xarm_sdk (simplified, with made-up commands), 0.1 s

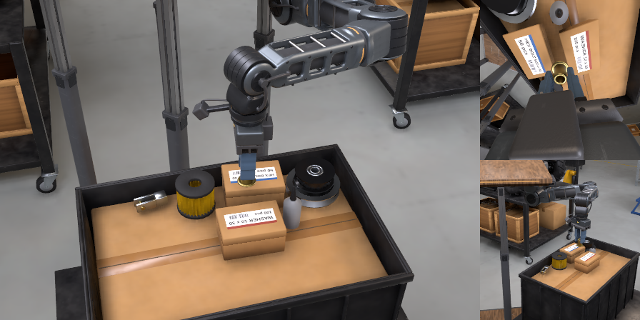R 493 -573 1204, 0 -1 -100, 57 -82 1, 28. Camera 954 -1382 2028, -38 65 -65, 86 51 0
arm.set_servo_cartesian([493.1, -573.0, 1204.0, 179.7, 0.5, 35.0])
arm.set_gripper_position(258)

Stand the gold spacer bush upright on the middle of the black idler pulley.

arm.set_servo_cartesian([516.8, -526.1, 1194.2, 180.1, 0.5, 35.1])
arm.set_gripper_position(0)
